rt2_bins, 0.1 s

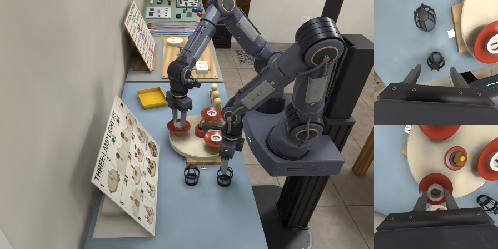R 466 -18 114, 0 0 -100, -60 80 0, 41. L 303 222 104, 0 0 -100, -38 -92 0, 74. Base. Camera 504 967 854, -6 -79 -61, -100 5 2

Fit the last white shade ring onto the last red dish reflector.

0 128 128 128 128 128 128 183 128 128 128 128 128 128 83 128 128 128
